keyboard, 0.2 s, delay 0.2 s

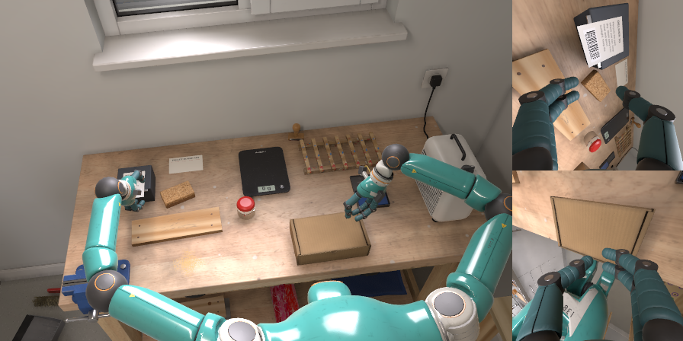R 247 1161 779, -40 90 -18, 86 44 27, 12, tips 0 -15 145, 12 14 146, -12 14 146. L -418 1162 886, 7 81 59, 17 -59 79, 54, tips 0 36 145, 12 -35 146, -12 -35 147. Base. Camera 2194, -3 77 64, 100 4 0

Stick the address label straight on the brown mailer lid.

R> d9 r1 w2 e4 j2 L> a10 f26 w6 i1 q3
